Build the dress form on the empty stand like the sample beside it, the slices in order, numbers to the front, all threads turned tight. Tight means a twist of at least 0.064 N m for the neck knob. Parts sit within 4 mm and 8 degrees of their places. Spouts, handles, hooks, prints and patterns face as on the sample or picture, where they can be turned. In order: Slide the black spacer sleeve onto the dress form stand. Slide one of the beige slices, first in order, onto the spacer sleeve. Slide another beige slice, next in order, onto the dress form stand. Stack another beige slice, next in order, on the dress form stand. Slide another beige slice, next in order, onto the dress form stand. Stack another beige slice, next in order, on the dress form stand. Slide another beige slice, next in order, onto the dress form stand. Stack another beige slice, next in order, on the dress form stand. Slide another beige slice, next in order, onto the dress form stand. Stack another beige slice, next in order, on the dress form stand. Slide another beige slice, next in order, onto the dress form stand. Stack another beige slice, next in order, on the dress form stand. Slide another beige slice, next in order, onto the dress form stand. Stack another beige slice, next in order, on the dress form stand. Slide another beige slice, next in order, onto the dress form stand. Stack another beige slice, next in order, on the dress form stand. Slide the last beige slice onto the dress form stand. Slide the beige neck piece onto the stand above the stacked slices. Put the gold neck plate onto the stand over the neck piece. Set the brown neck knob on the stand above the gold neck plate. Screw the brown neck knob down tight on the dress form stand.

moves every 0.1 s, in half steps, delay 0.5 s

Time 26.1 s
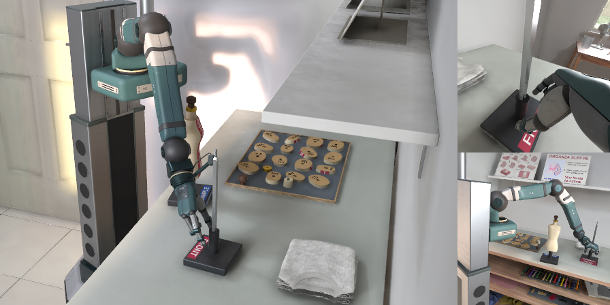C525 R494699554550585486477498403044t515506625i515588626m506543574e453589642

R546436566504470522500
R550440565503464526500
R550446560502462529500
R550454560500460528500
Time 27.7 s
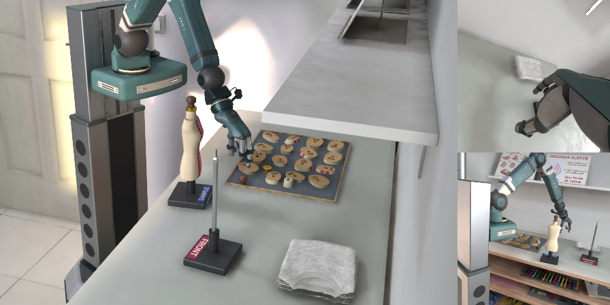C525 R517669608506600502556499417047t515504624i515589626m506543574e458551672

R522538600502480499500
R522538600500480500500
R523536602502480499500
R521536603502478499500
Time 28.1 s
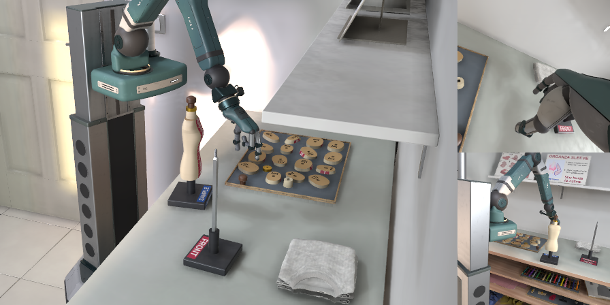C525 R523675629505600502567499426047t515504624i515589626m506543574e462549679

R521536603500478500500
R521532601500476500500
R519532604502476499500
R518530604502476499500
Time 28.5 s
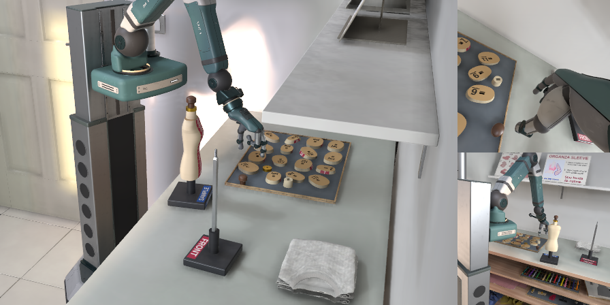C525 R527682650505600503577498436047t515504624i515589626m506543574e469550684

R514532606502476499500
R514534601502476499500
R512538596500478500500
R510544578500482500500
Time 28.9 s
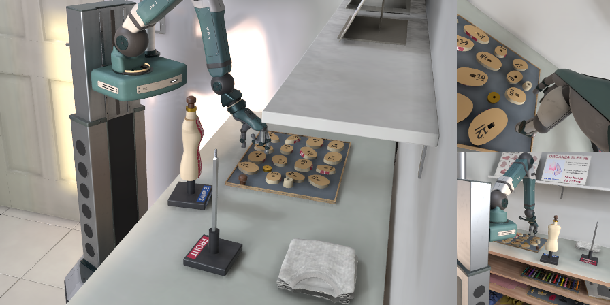C525 R531690671504600504587499450047t515504624i515589626m506543574e477554690

R508546557500486500500
R504540535
R502530516502496499500
R500516506
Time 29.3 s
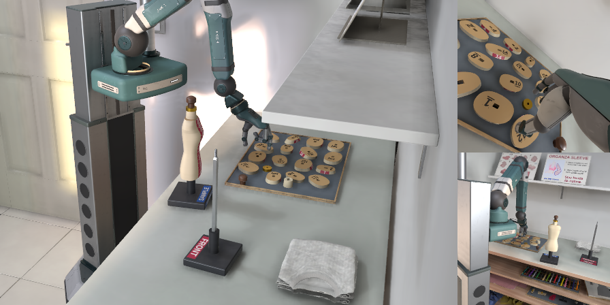C525 R534697692503600505594499466047t515504624i515589626m506543574e485558699

R499506503500500500500
hold
R500498500
hold
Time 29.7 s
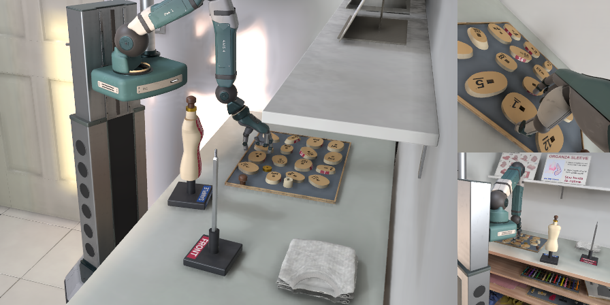C525 R535706702502600505597499475047t515504624i515589626m506543574e493566705

hold
R502504499
R504510499
R502516499
R499520498
R500518500
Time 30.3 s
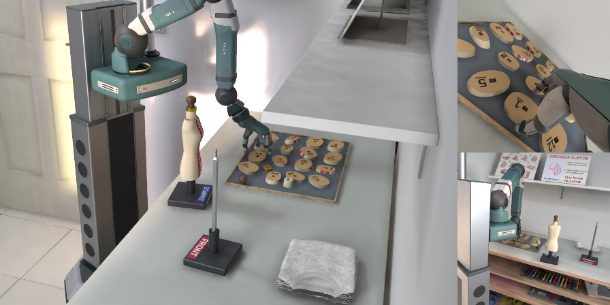C525 R535707702503600505597499475047t515504624i515589626m506543574e494568705

R502514499
R500510500
R500508500
hold
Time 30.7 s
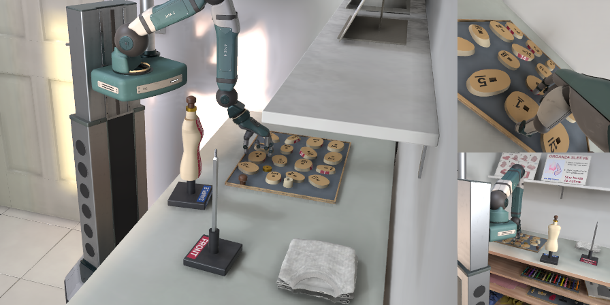C525 R535710702502600505597499475047t515504624i515589626m506543574e496571705

hold
R500500500
R498498501
Rt500506501i500496500
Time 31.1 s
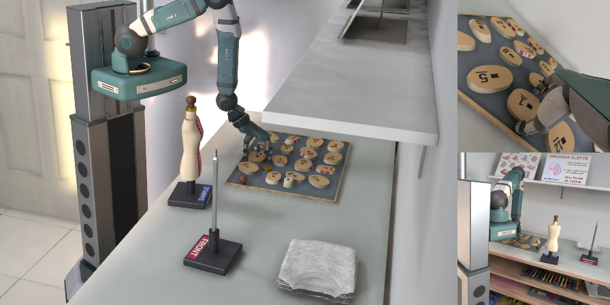C525 R536713702503600505597499475047t515504624i515589626m506543574e497573704

R500498500t500506500
Ri500496500
Rt500503500i500496500
Rt500504500i500496500
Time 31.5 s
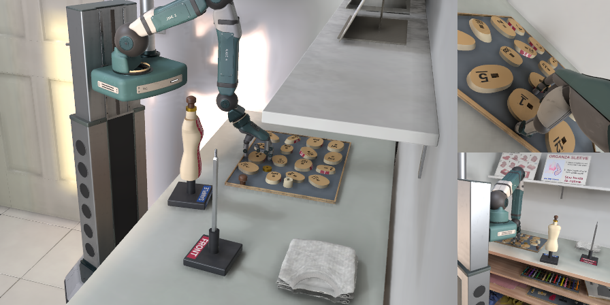C525 R536713702502600506597499475047t515504624i515589626m506543574e497573705

Ri500501500
Ri500498500m500500499
Ri500496500m500500497
R500496500
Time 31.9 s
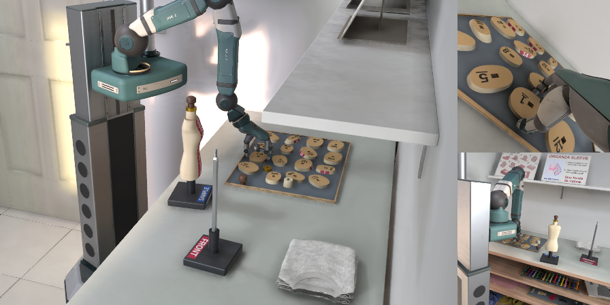C525 R536712702503600505597499475038t515510624i515584626m506543574e497573705

R500492500i500495500m500500497
R500486500m500500497
R499480498t501503500
R497478499
R500478500
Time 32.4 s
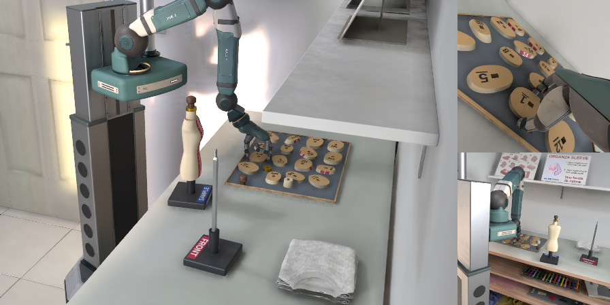C525 R536712702503600505597499475037t515511624i515584626m506544572e497572705

R500484500
hold
R500498500
hold
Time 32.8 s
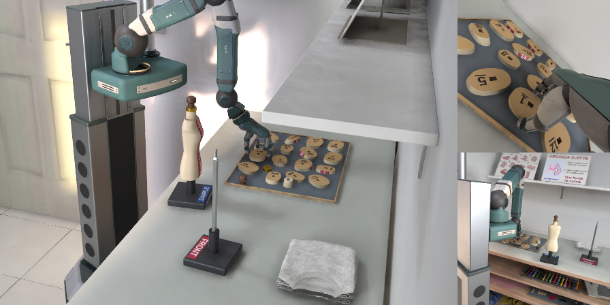C525 R536709702503600505597499475038t515511624i515583626m506544569e495570705

hold
R502488493500502500500
R503478480500504500500
R507476457500510500500t499504500m500500499
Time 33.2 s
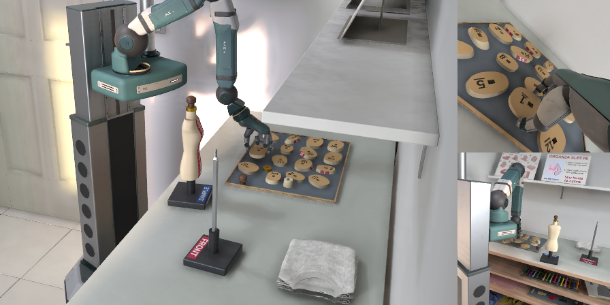C525 R536706702503600505597499475038t515511624i515583626m506544569e493567705

R514480433500516500500
R520488411500520500500
R522494398500520500500
R522498392498522501500
R522498387498520501500
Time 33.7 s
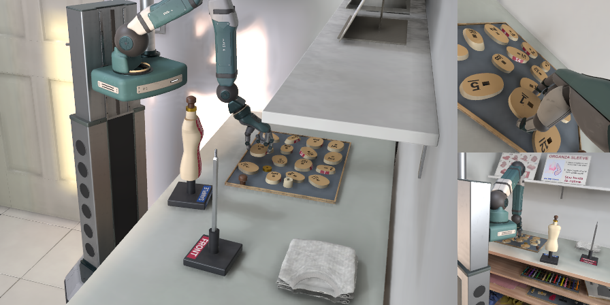C525 R536703699503600505596499473038t515511624i515583626m506544569e492565704

R522498387498520501500
R523496389499518498500
R523498391499518498500
R523500389498516501500
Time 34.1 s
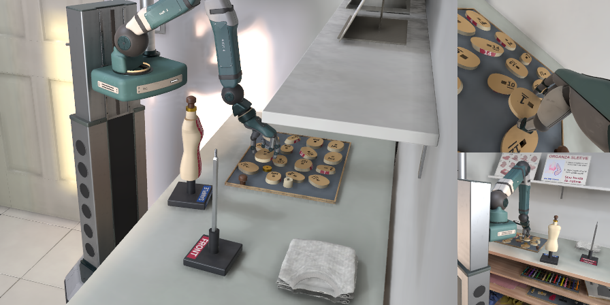C525 R540701681503600505591499459037t514511624i515583626m506544568e489564696

R523502389498514501500
R523504389497514499500
R523510391499514498500
R522516394499514498500
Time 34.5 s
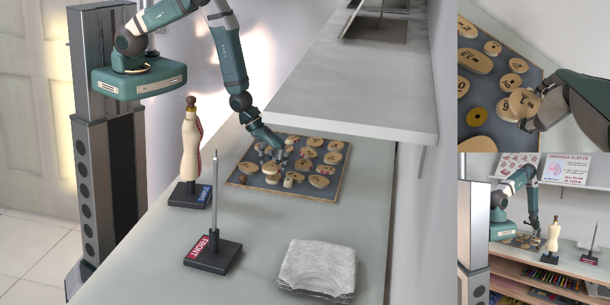C525 R547701655504600504583499445037t514511624i515583626m506544568e487569683

R518518404500512500500
R515520420500510500500
R511522443
R506526466497504499500
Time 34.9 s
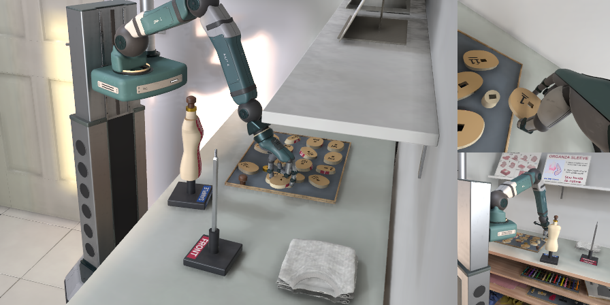C525 R551702634504600503578499437037t514511624i515583626m506544568e486574676

R500530483
R498532494
R500526500
R501518502
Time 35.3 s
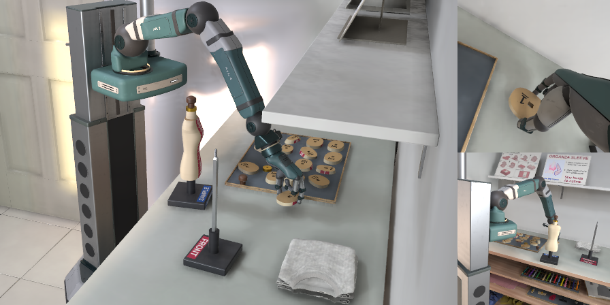C525 R556706614504600504572499431037t514511624i515583626m506544568e486587666

R500508500
R500502500
hold
hold
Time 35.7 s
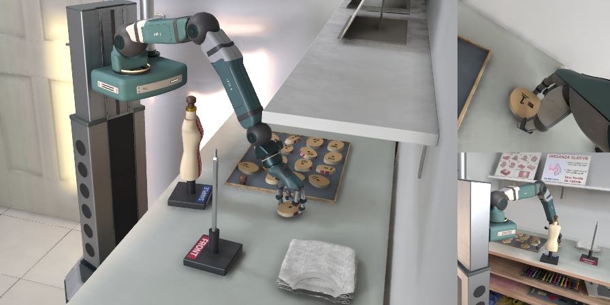C525 R556712612505600503572499430037t514511624i515583626m506544568e487592665

R498500501505508496500
R497500499509518490500
R497500497515530482500
R495502498519538476500
R493502498519544470500
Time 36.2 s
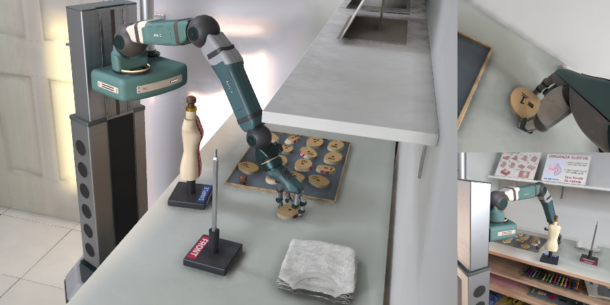C525 R556714612505600503572498430037t514511624i515583626m506544568e487594664

R491504499519544465500
R491504499518544461500
R489506500514540458500
R490506502512536457500
